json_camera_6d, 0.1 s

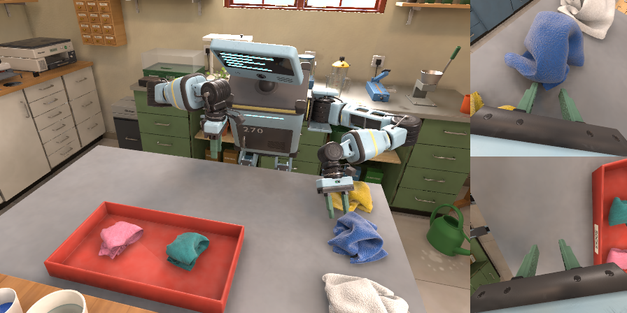R -64 -18 982, -3 87 50, -21 48 -85, 40. L 347 193 965, 9 98 -16, -99 7 -14, 43. Base. Camera 1476, 2 -86 -50
{"right": {"position": [-0.064, -0.018, 0.982], "rotation": [0.976, 0.130, -0.172, -0.214, 0.482, -0.849], "gripper": 0.040}, "left": {"position": [0.347, 0.193, 0.965], "rotation": [0.130, -0.175, -0.976, -0.987, 0.068, -0.144], "gripper": 0.043}, "base": [0.000, 0.000, 0.000]}

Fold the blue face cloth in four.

{"right": {"position": [-0.064, -0.018, 0.982], "rotation": [0.977, 0.130, -0.172, -0.214, 0.482, -0.849], "gripper": 0.040}, "left": {"position": [0.349, 0.205, 0.961], "rotation": [0.128, -0.192, -0.973, -0.987, 0.070, -0.144], "gripper": 0.043}, "base": [0.000, 0.000, 0.000]}
